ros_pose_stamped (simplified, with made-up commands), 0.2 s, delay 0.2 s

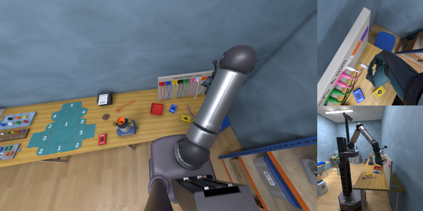R 566 -276 224, 22 59 -78, 10 -81 -58, 0, tips 18 40 107, 19 52 108, 7 46 62, -10 44 55, -22 42 50. Base. Camera 10 145 901, 51 -5 -86, -10 -99 0
pose: {position: {x: 0.5662, y: -0.2762, z: 0.2243}, orientation: {x: -0.943, y: -0.013, z: -0.119, w: 0.309}}
gripper: {position: 0.0000}
thumb: {thumb_x: 0.0179, thumb_y: 0.0400, thumb_z: 0.1069}
index: {index_x: 0.0191, index_y: 0.0519, index_z: 0.1081}
middle: {middle_x: 0.0066, middle_y: 0.0456, middle_z: 0.0620}
ring: {ring_x: -0.0100, ring_y: 0.0437, ring_z: 0.0554}
little: {little_x: -0.0221, little_y: 0.0425, little_z: 0.0505}
base: {forward: 0.0000, left: 0.0000, turn_left: 0.000}

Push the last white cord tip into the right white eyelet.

pose: {position: {x: 0.5732, y: -0.2755, z: 0.2237}, orientation: {x: -0.940, y: -0.024, z: -0.134, w: 0.312}}
thumb: {thumb_x: 0.0198, thumb_y: 0.0554, thumb_z: 0.0966}
index: {index_x: 0.0224, index_y: 0.0369, index_z: 0.0978}
middle: {middle_x: 0.0066, middle_y: 0.0456, middle_z: 0.0622}
ring: {ring_x: -0.0110, ring_y: 0.0436, ring_z: 0.0550}
little: {little_x: -0.0216, little_y: 0.0424, little_z: 0.0500}
